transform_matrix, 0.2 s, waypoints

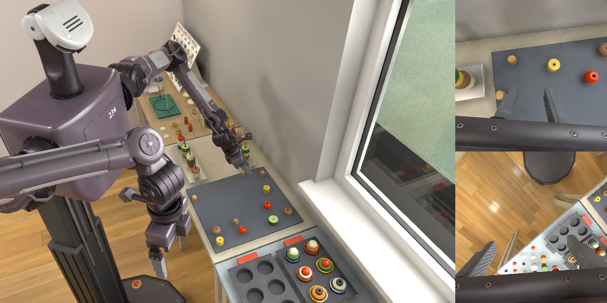R 389 -212 478, 0 0 -100, 0 100 0, 110. L 409 477 107, 45 21 -87, 42 -91 0, 39. Base. Camera 636 -639 1166, -21 73 -65, 96 27 0
right matrix: -1.000 0.001 -0.001 0.389 0.001 1.000 -0.001 -0.212 0.001 -0.001 -1.000 0.478; gripper: 0.110
left matrix: 0.786 0.421 0.452 0.409 0.366 -0.907 0.209 0.477 0.498 0.001 -0.867 0.107; gripper: 0.039
base: 0.000 0.000 0.000

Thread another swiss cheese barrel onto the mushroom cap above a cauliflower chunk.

right matrix: -1.000 0.001 0.000 0.389 0.001 1.000 0.000 -0.212 0.000 0.000 -1.000 0.478
left matrix: 0.799 0.390 0.458 0.454 0.339 -0.921 0.193 0.470 0.497 0.001 -0.868 0.091
